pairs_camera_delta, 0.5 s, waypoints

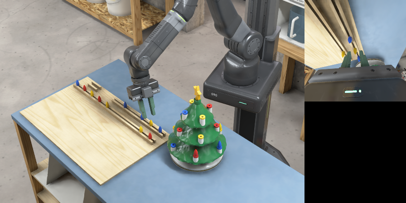R -14 45 1902, 20 91 35, 88 -33 34, 26. Base. Camera 1298, -4 -78 -63

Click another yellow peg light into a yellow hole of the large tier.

position x=+6 y=+29 z=+11 | base forward=+0 left=+0 turn_left=+0.0
